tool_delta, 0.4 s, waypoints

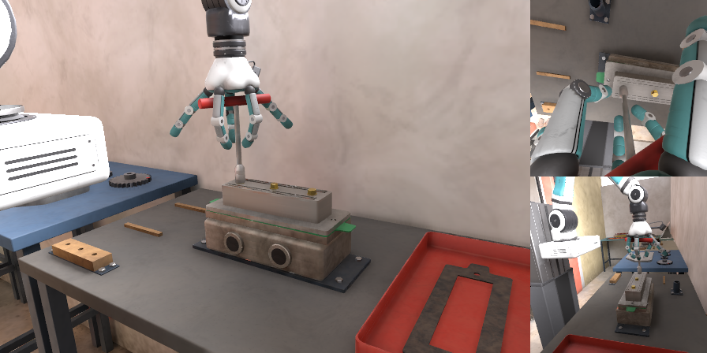R -63 130 753, 0 100 0, 19 0 -98, 44, tips 0 -30 147, 114 -38 128, 17 24 147, -17 25 147, -113 -37 129. Camera 350, -1 27 96, 100 4 0

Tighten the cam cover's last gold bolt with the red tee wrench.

R502500500500500523498t500500500i505505497m500500500r497493498l500500500
